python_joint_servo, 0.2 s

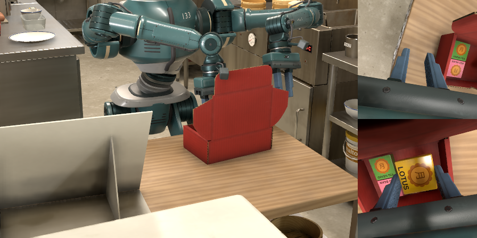R joints 109 11 -111 77 -77 71 -124, 546 -12 110, 21 3 -98, 13 -99 -1, 55. L joints 103 60 -96 116 80 -75 68, 492 233 136, 43 -7 -90, 13 -98 14, 27. Torso joints 334. Base. Camera 1891 -652 680, -87 34 -36, 36 93 0
right.servo_j([1.910, 0.185, -1.932, 1.347, -1.346, 1.246, -2.163])
right.gripper.move(0.055)
left.servo_j([1.805, 1.039, -1.667, 2.023, 1.393, -1.310, 1.185])
left.gripper.move(0.027)
torso.move(0.334)
base.move(0.000, 0.000, 0.000)

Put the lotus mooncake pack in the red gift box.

right.servo_j([1.876, 0.176, -1.947, 1.329, -1.368, 1.221, -2.167])
right.gripper.move(0.052)
left.servo_j([1.804, 1.038, -1.667, 2.021, 1.393, -1.309, 1.184])
